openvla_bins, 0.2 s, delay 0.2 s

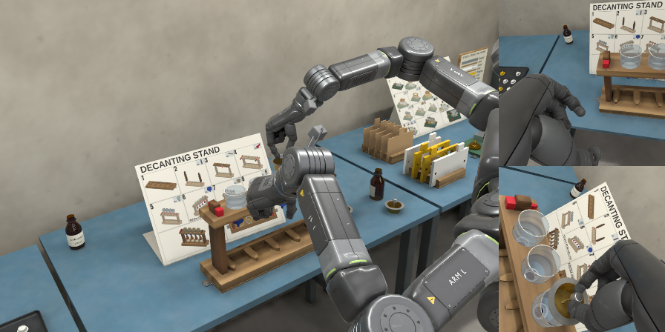R 84 -34 1359, 4 89 45, -98 -5 20, 2, tips 15 33 124, 16 56 125, 7 45 63, -10 43 56, -22 42 51. L 56 94 1051, 23 63 75, 89 17 -42, 26, tips 15 -18 124, 15 -75 126, 6 -43 74, -10 -41 66, -22 -39 59. Base. Camera 910, -4 -89 -45

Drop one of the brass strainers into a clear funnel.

128 128 128 128 128 128 0 128 128 128 128 128 128 128 128 128 128 128 128 128 128 128 128 128 128 128 128 128 69 128 128 128 128 128 128 128 128 128 128 128 128 128 128 128 128 128 128
